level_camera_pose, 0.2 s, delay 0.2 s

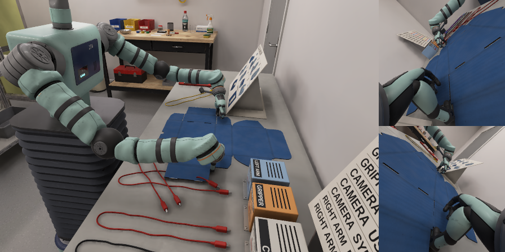R 103 528 648, 11 97 20, 46 -22 86, 27, tips 13 12 91, 13 66 91, 5 36 62. L 151 529 981, 4 97 -22, -20 23 95, 25, tips 13 -13 90, 13 -65 91, 5 -36 62. Base. Camera 532, 0 50 86, 100 -1 0
R526632412511597520546478586027t500500500i500500500m500500500 L538632495504597478480523595025t500500500i500500500m500500500 B500500500

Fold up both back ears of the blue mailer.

R525632414511597520546478586024t502503499 L538632496504597478481522595025i500499500
